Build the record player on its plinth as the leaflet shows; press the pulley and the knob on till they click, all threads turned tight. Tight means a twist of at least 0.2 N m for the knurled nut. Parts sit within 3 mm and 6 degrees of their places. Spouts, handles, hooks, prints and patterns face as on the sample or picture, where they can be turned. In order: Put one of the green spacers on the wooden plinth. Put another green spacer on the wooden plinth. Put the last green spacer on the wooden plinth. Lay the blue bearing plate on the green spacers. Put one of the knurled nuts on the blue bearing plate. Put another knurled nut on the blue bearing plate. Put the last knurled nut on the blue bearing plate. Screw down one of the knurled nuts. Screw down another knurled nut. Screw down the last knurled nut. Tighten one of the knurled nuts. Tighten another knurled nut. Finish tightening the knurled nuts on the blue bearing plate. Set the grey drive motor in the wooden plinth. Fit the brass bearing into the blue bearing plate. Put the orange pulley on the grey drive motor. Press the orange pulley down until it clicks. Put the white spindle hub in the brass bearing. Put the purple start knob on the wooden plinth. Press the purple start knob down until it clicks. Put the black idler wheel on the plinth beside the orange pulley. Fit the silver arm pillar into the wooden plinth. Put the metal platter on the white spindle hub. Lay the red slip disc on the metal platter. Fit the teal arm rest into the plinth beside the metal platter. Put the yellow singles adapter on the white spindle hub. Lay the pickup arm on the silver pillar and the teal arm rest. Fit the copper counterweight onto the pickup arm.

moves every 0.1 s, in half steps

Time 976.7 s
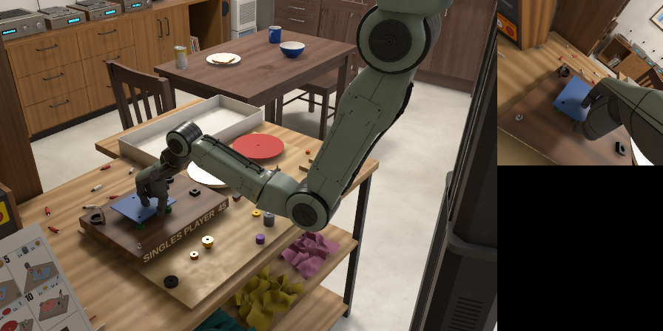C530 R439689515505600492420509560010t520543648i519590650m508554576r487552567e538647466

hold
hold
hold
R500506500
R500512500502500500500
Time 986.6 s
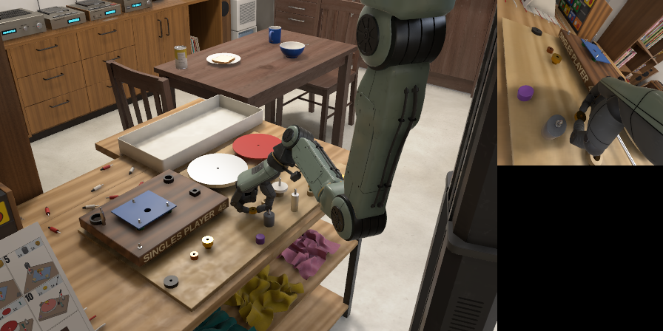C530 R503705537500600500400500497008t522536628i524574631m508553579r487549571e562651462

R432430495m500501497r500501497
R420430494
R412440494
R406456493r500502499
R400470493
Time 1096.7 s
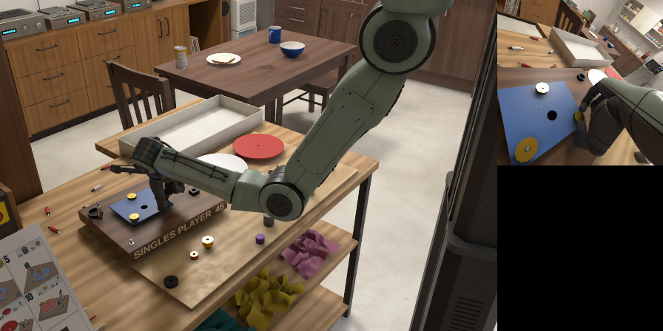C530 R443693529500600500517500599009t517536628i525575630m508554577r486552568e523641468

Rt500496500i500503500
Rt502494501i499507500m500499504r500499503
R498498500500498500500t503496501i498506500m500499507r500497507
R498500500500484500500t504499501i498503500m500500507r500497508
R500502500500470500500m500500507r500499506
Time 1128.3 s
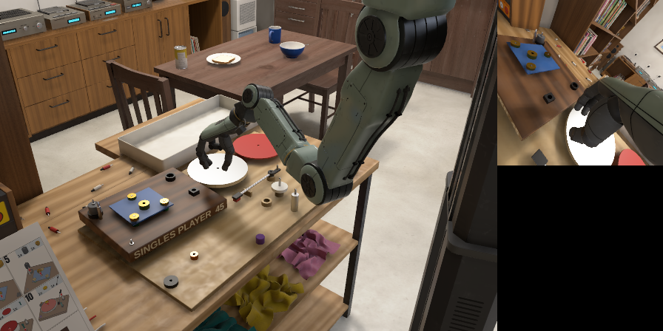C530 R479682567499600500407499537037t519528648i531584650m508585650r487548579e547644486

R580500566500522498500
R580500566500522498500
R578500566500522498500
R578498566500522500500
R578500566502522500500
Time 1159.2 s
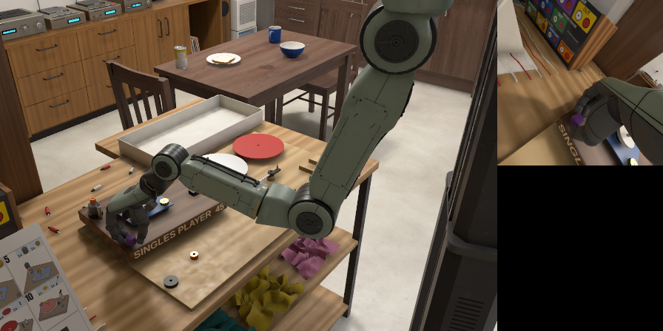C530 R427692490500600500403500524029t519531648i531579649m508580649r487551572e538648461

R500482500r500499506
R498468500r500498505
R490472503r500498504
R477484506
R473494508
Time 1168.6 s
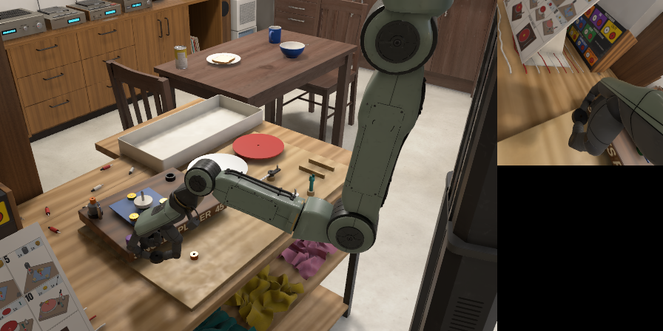C530 R445694477500600500400500504015t522532629i524579631m508553578r487550569e558652454

R442424552500494500500m500501498r500501498
R438436558500494500500
R431448561500494500500
R425462565500494500500
R421476571500494500500
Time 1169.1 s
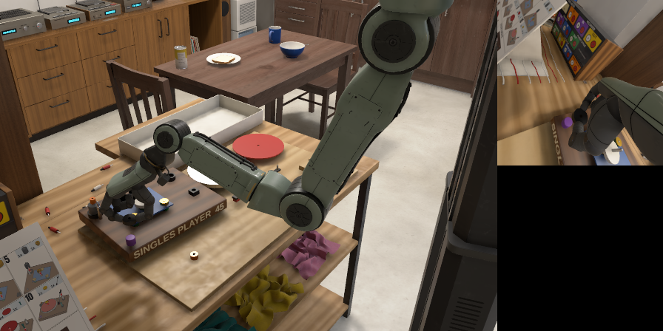C530 R425680494500600500400500498015t522532629i524579631m509554576r487551568e534646465

R421490573500492500500
R421496571502492502500
R425498567502494502500
R431500563502494502500
R442500554502496502500
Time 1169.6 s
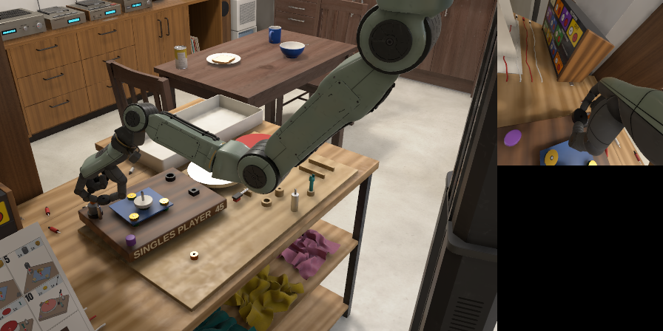C530 R405679513501600500400501490015t522532629i524579631m509554576r487551568e511632480

R453500543500498502500
R472500524500498502500
R491500507
R500502500
hold
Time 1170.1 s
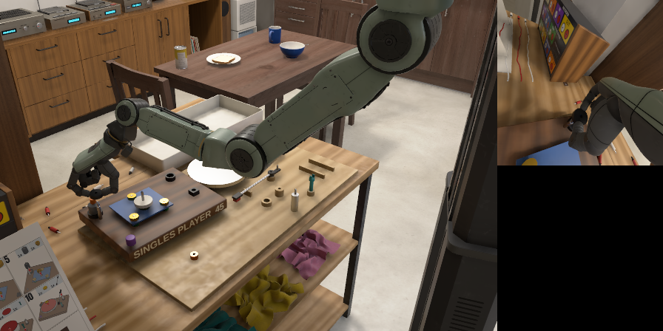C530 R400679517500600499401500489015t522532629i524579631m509554576r487551568e505625485

hold
R498512500
R498526502502500500500
R498528500
R498522500
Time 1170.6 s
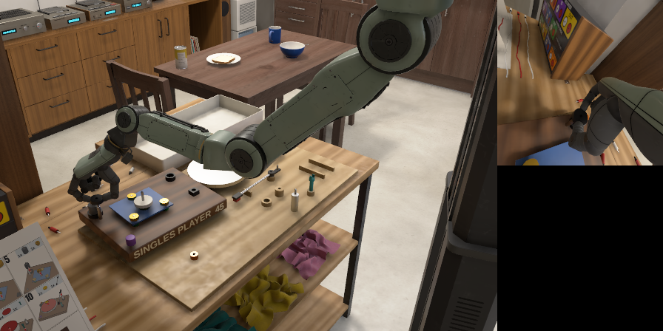C530 R399684517500600500401500489015t522532629i524579631m509554576r487551568e504625485

R500512500
hold
hold
R500512500
R500522500
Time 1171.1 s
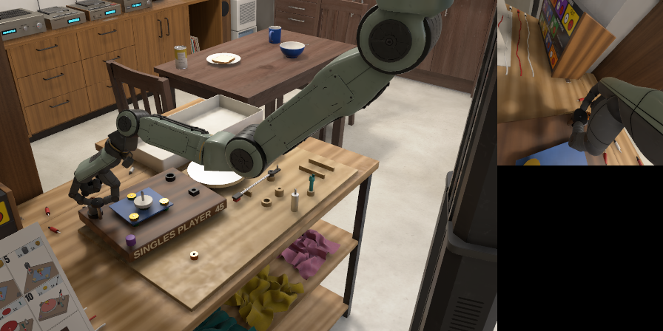C530 R399687517500600500401500489015t522532629i524579631m509554576r487551568e504625485

R500516500
hold
hold
Rt501503499i501495498r500501500
Rt500501500i500498500r500501500
Rt500499500i500501500r500499500
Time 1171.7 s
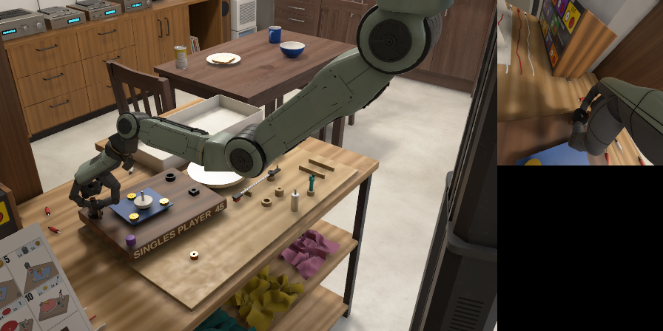C530 R399688517500600500401500489015t523532629i524580631m509554576r487552568e504625485

Rr500499500
Rt500499500
R500498500t500498500i500501500
R502478500t500496500i500503500
R510456503t500493501i499507500m500499504r500499503
R530442506t500496500i499505500m500500507r500499506
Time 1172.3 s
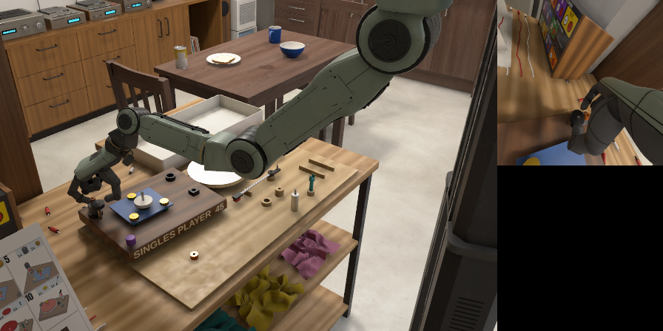C530 R400683518500600501401500489023t522527629i523585631m509553577r487550569e505626484

R550442508t500499500m500500507r500499506
R548454507m499500507r500499507
R536470507i500499500m499499506r500499506
R518486503
R504496500m500500502
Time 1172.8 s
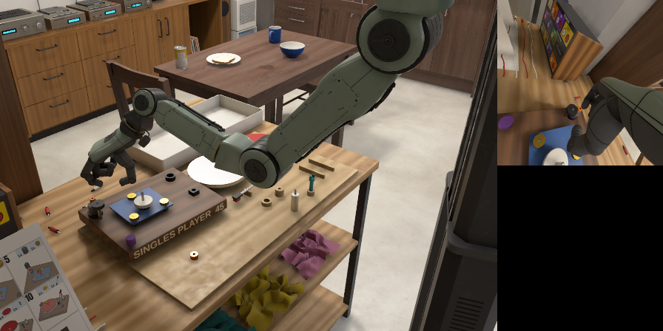C530 R410672519499600501401499489025t522525629i523587631m508552588r487548579e512631484

Rm500500501r500500501
R500500500
hold
Rt500498504i499504506m500500505
Rt500488515i501516516m499506526
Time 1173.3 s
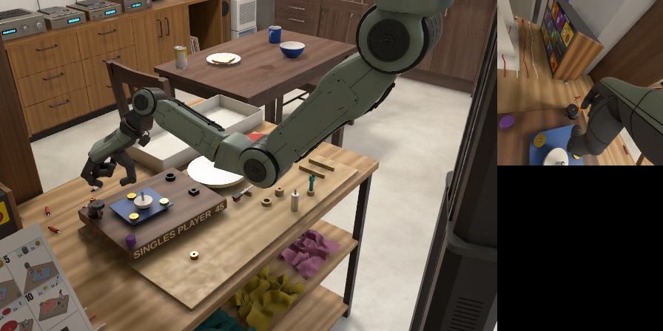C530 R410672519500600500401500489027t522524632i522590636m508552593r487548580e512631484

Rt502473519i502530518m499532551
Rt498467512i505531509m500561551
Rt498475503i506516502m502563530
Rt497488499i506507499m502538507
Ri504503500m501518500
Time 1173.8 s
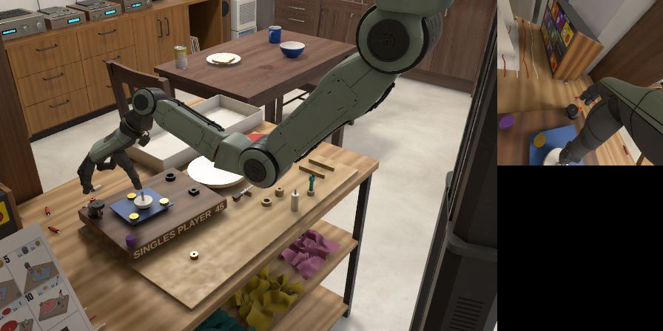C530 R410672519500600500401500489115t520488648i529624649m508620650r487548580e512631484

hold
hold
hold
hold
R528500504500504500500t500504501i500497501m500499500
R557500510500508500500t500509501i500494501m500496500
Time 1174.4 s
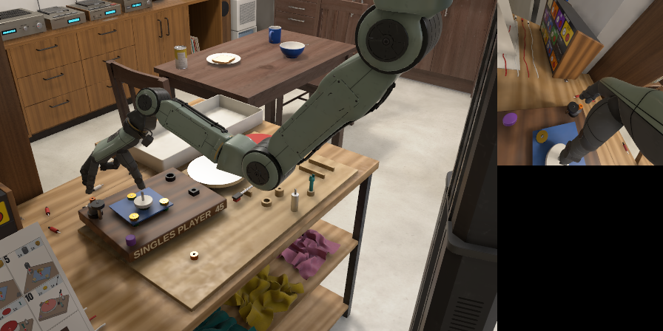C530 R414672520500600501400500491115t520490648i531624650m508625650r487548580e514632483

R581500516500510500500t500511501i500491501m500492500
R597498519500510500500t500511500i500490500m500490500
R605500519498512500500t499511500i500490500m500490500
R605502519498512498500t499511500i500490500m500490500
R605502519500512498500t500511500i500490500m500489500
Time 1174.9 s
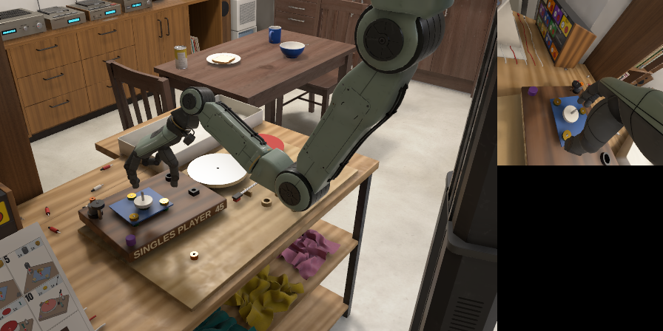C530 R441672525499600500400499502080t519508649i530607650m508610650r487548580e533643478

R605502519500512498500t500511500i500490500m500489500
R605502519498512498500t500511500i500490500m500489500
R605500521498512498500t500510500i500490500m500490500
R605502521500512496500t500508500i500490500m500489500
R605502519500512496500t500501500i500495500m500495500
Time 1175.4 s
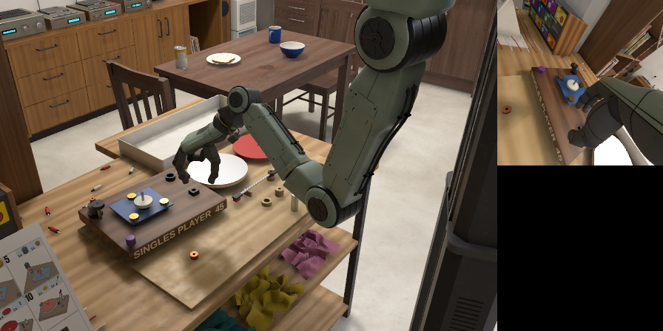C530 R470672531499600500401499514049t519523649i530590650m508592650r487548580e549649471

R605502519500514498500t500502500i500496500m500495500
R605502519500514498500t500499500m500499500
R605500519500512498500t500505499i500495499m500497499r500500498
R605500521498512498500t500501500i500499500m500498500r499500500
R605502521498512498500t500502500i500499500r499500500
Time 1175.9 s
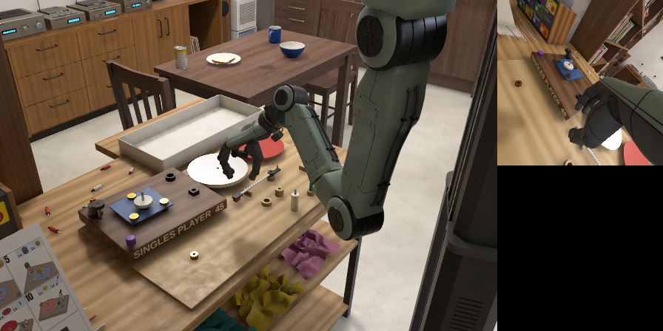C530 R499672537499600500404499526043t519525648i530587650m508588650r486548579e560651462

R605504519500512496500t500499500i500501500r500500501
R605506519500512496500m500499500
R603514519500512498500
R599528521500512498500
R591540518498510498500
